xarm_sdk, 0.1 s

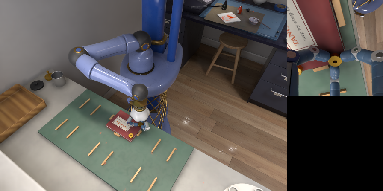R 391 114 32, -1 1 -100, -45 89 1, 22, tips 0 -19 132, 16 10 132, -17 9 132. Base. Camera 965 325 949, -63 -21 -75, -33 95 0
arm.set_servo_cartesian([390.7, 113.5, 31.6, 179.5, -0.3, -153.4])
arm.set_gripper_position(132)
arm.move_thumb(0.0, -18.7, 131.6)
arm.move_index(16.0, 10.0, 132.1)
arm.move_middle(-17.2, 9.3, 132.2)
base.move(0.0, 0.0, 0.0)

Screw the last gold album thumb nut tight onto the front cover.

arm.set_servo_cartesian([390.7, 113.7, 31.2, 179.7, 0.2, -125.4])
arm.set_gripper_position(156)
arm.move_thumb(0.0, -21.7, 131.6)
arm.move_index(17.7, 10.6, 131.3)
arm.move_middle(-19.2, 10.3, 132.2)
base.move(0.1, 0.2, 0.0)
